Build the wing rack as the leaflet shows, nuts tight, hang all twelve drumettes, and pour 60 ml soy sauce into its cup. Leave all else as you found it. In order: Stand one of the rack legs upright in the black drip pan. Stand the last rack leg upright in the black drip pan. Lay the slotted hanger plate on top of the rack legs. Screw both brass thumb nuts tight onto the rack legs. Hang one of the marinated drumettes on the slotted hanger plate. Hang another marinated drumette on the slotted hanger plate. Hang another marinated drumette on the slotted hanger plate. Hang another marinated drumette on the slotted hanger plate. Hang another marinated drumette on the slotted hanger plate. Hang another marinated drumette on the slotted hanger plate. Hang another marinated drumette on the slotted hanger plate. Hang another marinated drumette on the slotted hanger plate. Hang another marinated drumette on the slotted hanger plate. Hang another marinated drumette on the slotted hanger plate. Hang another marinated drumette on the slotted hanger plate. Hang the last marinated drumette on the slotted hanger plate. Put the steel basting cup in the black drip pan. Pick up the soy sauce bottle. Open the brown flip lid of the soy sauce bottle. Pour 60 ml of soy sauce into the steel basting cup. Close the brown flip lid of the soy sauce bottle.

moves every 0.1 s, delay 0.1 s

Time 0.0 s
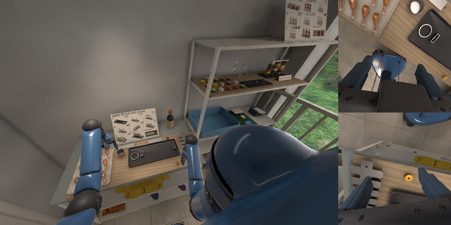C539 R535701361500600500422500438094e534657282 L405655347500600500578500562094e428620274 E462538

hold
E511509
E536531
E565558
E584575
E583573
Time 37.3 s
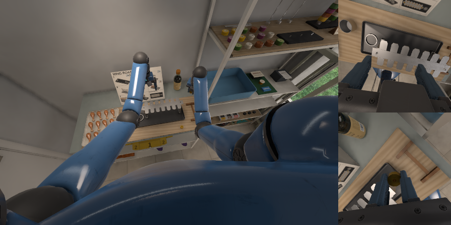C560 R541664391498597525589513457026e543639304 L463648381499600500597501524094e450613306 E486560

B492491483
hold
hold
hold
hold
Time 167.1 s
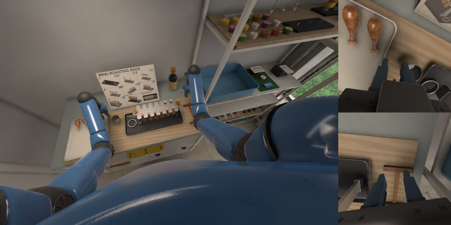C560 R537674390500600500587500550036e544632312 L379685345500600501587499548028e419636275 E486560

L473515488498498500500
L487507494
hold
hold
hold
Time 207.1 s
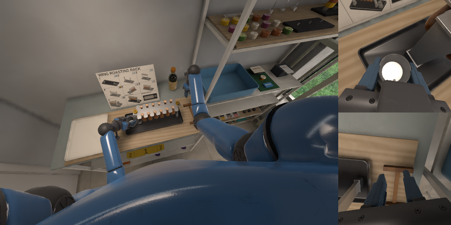C560 R537674390500600500587500550036e544632312 L429689343530574560590500456057e443650234 E486560

hold
hold
L501504499
L500507499500500500519
L500505500
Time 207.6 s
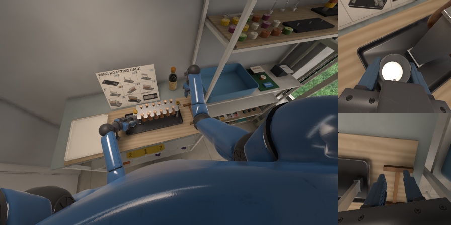C560 R537674390500600500587500550036e544632312 L429691343530574560590500456057e443650234 E486560

L500501500
hold
hold
hold
R498501505504488502540 L498495497
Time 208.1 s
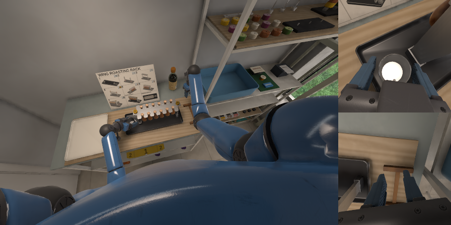C560 R537674390500600500587500550036e544632312 L429692343530574561590500456076e443650234 E486560

R496502511509475504540 L497490493
R494503515513465504540 L495483488
R492503518516457503540 L493477484
R492503519519454501540 L492474483
R492503519521455499537 L492477484
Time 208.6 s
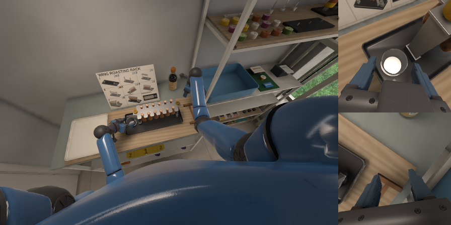C560 R534675398488597521537485592072e546635308 L426682337529574561590500456076e445650231 E486560

R491502518522456496500 L495486490
R491502517523456494500
R491502517524457492500
R491503515526459489500
R490502514528460487500
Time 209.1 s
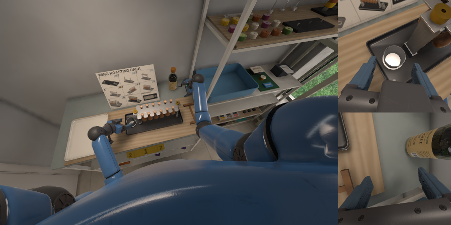C560 R529677408472584546458446573094e547639302 L425678334530574560590500456076e445650230 E486560

R490502513528462485500
R489502513529465483500
R488502512530467482500
R488502512530470480500
R488503511531473478500
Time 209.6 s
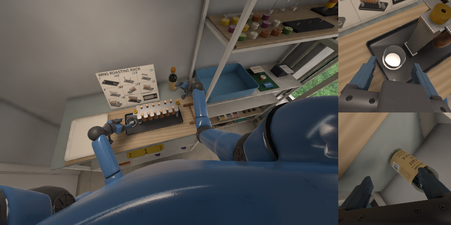C560 R523678415460565565414449498094e548642297 L425678334530574560590500456076e445650230 E486560

R487503510531475476500
R488502509529478475500
R491501507523485479500
R494501505516491485500
R496500502508495493500
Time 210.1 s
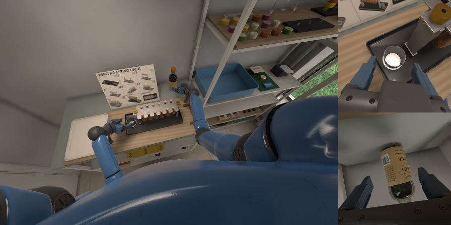C560 R517679420458548577412497453094e547642295 L425678334530574560590500456076e445650230 E486560

R499500501503498498500
hold
hold
R491504516
R482509532
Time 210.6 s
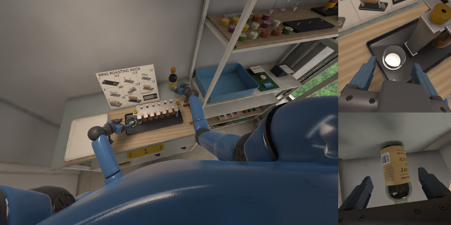C560 R515680423457547577412500452094e546641299 L425678334530574561590500456076e445650230 E486560

R479510538
R481510535499500500500
R485505528
R487502522
R491500515
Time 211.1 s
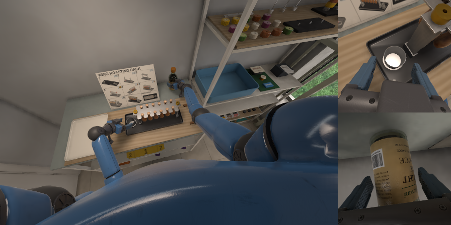C560 R506685439457547577413500452094e541624322 L425678334530574560590500456076e445650229 E486560

hold
hold
hold
R500500500500500500460
R500500500500500500460
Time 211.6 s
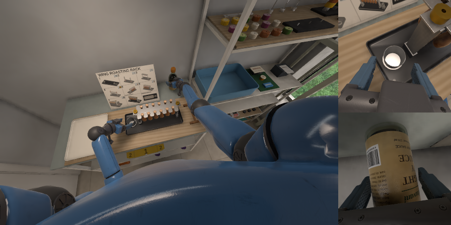C560 R505684441457547577412500452094e540619326 L425678334530574560590500456076e445650230 E486560

R500500500500500500460
hold
R500499500500500500460
R500499500500500500490
R500499500500500500490
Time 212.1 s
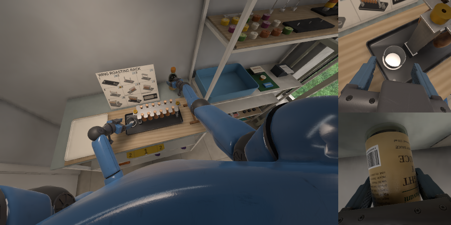C560 R505685441457547577412500452081e540619326 L425678334530574560590500456076e445650230 E486560

R500499500500500500490
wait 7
R499499500
hold
hold
R499489500 L502483502503503498468
R498479498500498500500 L504465505507507495500
R491470491501490500500 L509452513511510492500
R483466478501480500500 L516447521514513490500
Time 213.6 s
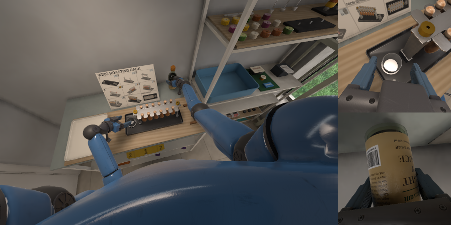C560 R502677438449548572418500442081e541625320 L428662338543563565584499446050e443650233 E486560

R475466465501474500500 L523451532516515489500
R469469457501473501500 L528460540516515489500
R466473452500474501500 L532468546515514489500
R465473452500475501500 L533474549515514489500
R463474454500477501500 L533477549514513490500
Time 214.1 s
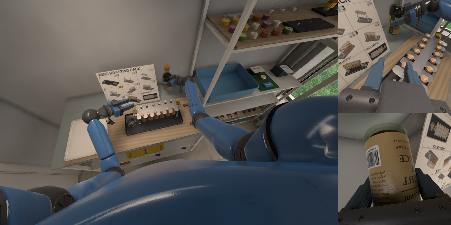C560 R487664417424548544450500413081e542632312 L443645360569536563568501426044e434647253 E486560

R463475457501478501500 L534478548513512491500
R469481466501483501500 L534478547512511491500
R477487478500489501500 L534476546512510491500
R487492489500494501500 L535474545512510492500
R496494496 L534474542510509493500
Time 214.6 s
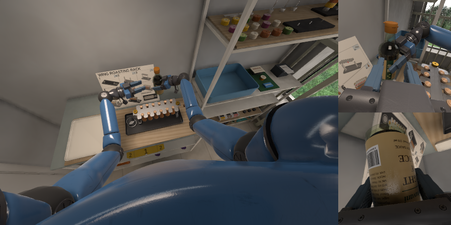C560 R473657402415548522474499403081e538633310 L463630388586507550549510414044e432636279 E486560

L528478532507506495500
L520484521505504497500
L510492509503502499500
R500496498
L499499498
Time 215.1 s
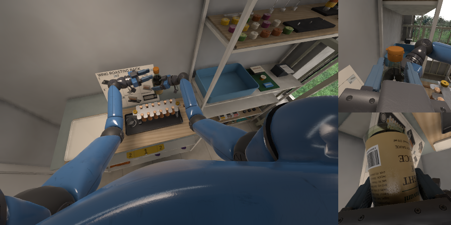C560 R473657402415547522474499403081e538633310 L470625397589500545545514412044e433628291 E486560

hold
hold
hold
L501499498
hold
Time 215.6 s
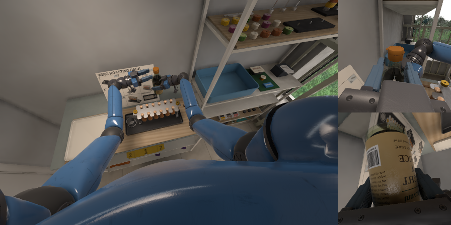C560 R473657402415547522474499403081e538633310 L470625396589500545545514412044e433628291 E486560

hold
L500499498
hold
hold
L513498505
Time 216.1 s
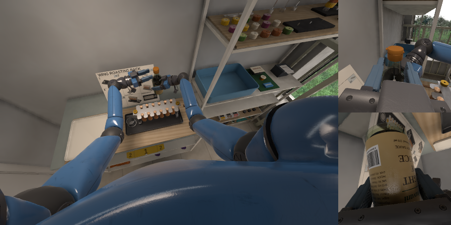C560 R473656402415547522474499403081e538633310 L470625396589500545545514412044e433628291 E486560

L525498511
L527498512
L522498509500500501500
L512494504
L504491499
